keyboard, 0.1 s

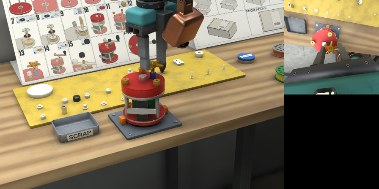R 12 372 892, 0 100 0, 69 0 73, 41. Base. Camera 515, -1 45 89, 100 3 0

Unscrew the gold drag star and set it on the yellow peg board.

> d1 r8 w1 x5
